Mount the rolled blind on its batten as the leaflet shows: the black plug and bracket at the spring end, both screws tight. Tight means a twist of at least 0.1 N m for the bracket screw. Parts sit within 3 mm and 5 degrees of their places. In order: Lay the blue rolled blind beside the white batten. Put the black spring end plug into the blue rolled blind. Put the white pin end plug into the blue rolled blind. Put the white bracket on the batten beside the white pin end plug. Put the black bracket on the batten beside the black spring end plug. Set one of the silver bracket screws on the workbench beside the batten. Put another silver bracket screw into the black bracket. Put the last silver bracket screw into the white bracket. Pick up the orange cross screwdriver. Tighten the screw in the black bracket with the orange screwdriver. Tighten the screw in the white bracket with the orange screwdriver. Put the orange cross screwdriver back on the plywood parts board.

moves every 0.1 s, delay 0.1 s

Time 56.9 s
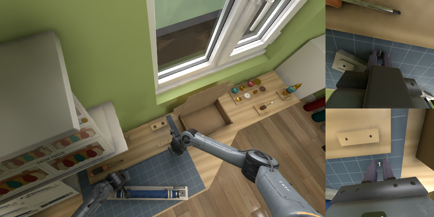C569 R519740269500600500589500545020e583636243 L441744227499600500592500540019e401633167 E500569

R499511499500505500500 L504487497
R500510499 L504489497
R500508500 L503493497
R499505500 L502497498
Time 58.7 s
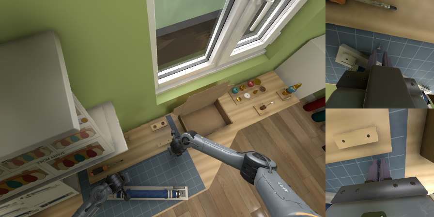C569 R518739268500600501591500541010e583637242 L442739226500600500592500539019e400632165 E500569

R512479469506473499500 L499504500500502500500
R515489459508465500500 L499505500499502500500
R514494452508462505500 L498504499499502500500
R513493450507463511500 L499504499
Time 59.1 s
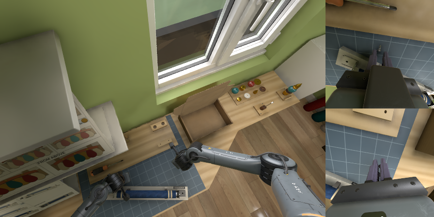C569 R524731250495599512559493580010e601628242 L442741226500600500593500536019e400632166 E500569

R512492450504468520500e545469495 L499504500500501500500
R510492451501472527500e544471485 L499503500
R507491455498477533500 L500503499
R504490459495480536500 L500503500
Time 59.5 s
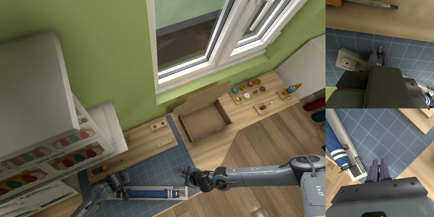C569 R528727228455589504520506598010e618616237 L441742225500600500594500535019e400633167 E500569

R505489461492483537500 L500503501
R505489463491485537500 L500503501500501500500
R504493465494488537500 L500503500
R501500470498493535500 L499503500
